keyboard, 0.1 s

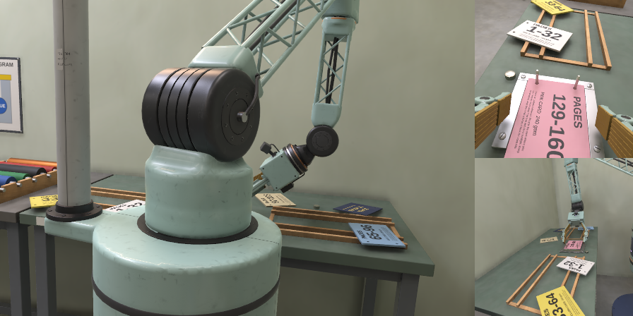R -24 330 1083, -77 62 15, 19 0 98, 127. Base. Camera 369, 1 17 99, 100 -5 0

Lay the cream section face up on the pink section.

> d2 r14 w2 e1
